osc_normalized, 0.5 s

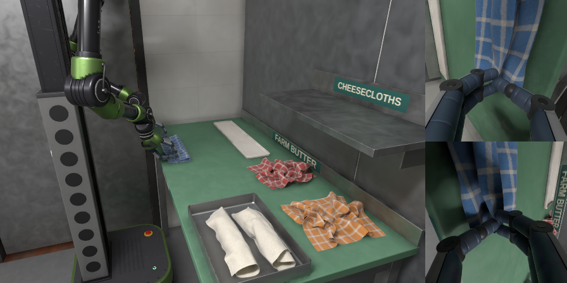R 292 -73 831, 74 0 -67, 67 1 74, 0, tips 0 -5 142, 12 6 145, -12 6 145. L 290 184 831, 74 0 -67, -67 0 -74, 0, tips 0 5 142, 12 -6 145, -12 -5 145. Base. Camera 104 -1257 1393, 28 88 -39, 95 -31 -1

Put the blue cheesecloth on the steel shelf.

[0.011, 0.002, 0.050, -0.003, 0.039, 0.000, 0.63, 0.000, -0.093, 0.019, 0.000, 0.081, 0.013, 0.000, 0.083, 0.014, 0.010, -0.002, 0.052, 0.001, 0.033, 0.002, 0.66, 0.000, 0.090, 0.021, 0.000, -0.082, 0.015, 0.000, -0.084, 0.015, 0.000, 0.000, 0.000]
